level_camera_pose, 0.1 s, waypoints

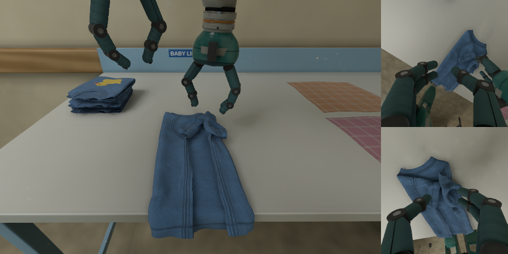R 44 179 363, -4 100 0, 96 4 -26, 51, tips 0 -34 145, 12 33 147, -12 34 146. L -94 65 310, 0 100 0, 82 0 57, 26, tips 0 22 146, 12 -21 147, -12 -21 146. Base. Head 0 34. Camera 1057, 0 56 83, 100 0 0
R511545341496600500596504474051t500500500i500500500m500500500 L476516327500600500582500557026t500500500i500500500m500500500 B500500500 E500500

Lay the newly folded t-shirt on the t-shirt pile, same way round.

R511545340496600500593504465051m500501500 L477516328500600500582500557026t500499500 B500499500 E500499
